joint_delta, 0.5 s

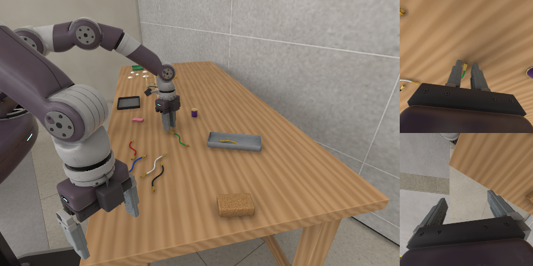R joints 18 13 34 86 0 47 28, 441 -310 128, 0 0 -100, 71 70 0, 94. L joints 7 50 20 58 0 53 -52, 575 251 34, 0 -1 -100, 70 71 -1, 24. Torso joints 628. Camera 555 -620 480, 14 86 -49, 99 -17 -1

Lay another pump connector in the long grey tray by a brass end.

L500518509497500475500500
